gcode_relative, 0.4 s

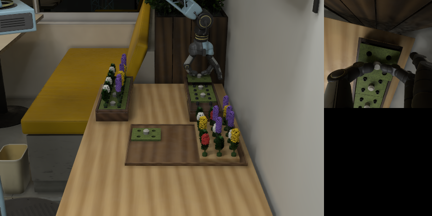R 950 -34 82, 4 8 -100, 94 -35 1, 15, tips 0 -22 158, 30 95 176, 0 17 160, -30 94 176. Base. Camera -224 -1707 780, 46 80 -39, 87 -50 0

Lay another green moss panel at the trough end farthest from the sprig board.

G91 G1 X-1.2 Y-0.9 Z-4.6 A0.5 B0.0 C0.0 S0.7
